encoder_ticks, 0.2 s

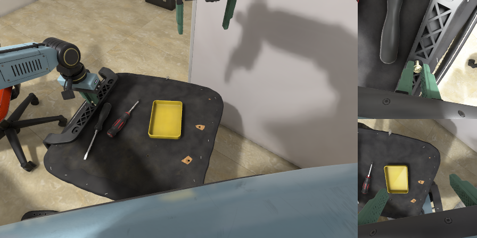R joints 94 29 -86 81 93 -97 52, 521 -156 843, 0 0 -100, 0 -100 0, 110. L joints 75 27 -103 60 87 -66 15, 551 229 582, 1 1 -100, 34 94 1, 14. Torso joints 94. Camera 89 -12 1111, 52 -9 -85, -18 -98 0
3120,2379,1070,2967,3102,949,2638,110,2903,2355,881,2732,3037,1292,2223,14,94

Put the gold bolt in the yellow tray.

3120,2380,1071,2969,3102,948,2639,110,2902,2359,892,2735,3036,1283,2527,0,93
